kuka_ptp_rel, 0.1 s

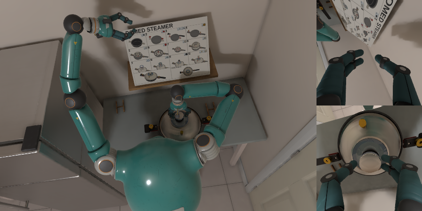R joints 91 63 -49 135 -73 102 -167, 312 -147 1027, -1 -1 -100, 17 99 -1, 56, tips 0 -37 145, 12 36 147, -12 36 146. L joints 151 49 -72 39 -43 84 41, 482 16 1556, 33 -81 -48, 89 10 44, 26, tips 0 22 146, 12 -21 147, -12 -21 147. Torso joints 458. Base. Camera -318 -95 2178, 53 5 -85, -11 -99 -12

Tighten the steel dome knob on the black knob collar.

R: GRIP(51.5)
R: SET_thumb({thumb_x 0.0, thumb_y 4.3, thumb_z 0.0})
R: SET_index({index_x 0.0, index_y -4.3, index_z 0.0})
R: SET_middle({middle_x 0.0, middle_y -4.3, middle_z 0.0})
L: PTP_REL {A1 0.00, A2 -0.04, A3 -0.01, A4 -0.06, A5 0.00, A6 0.01, A7 -0.02}
L: GRIP(26.4)
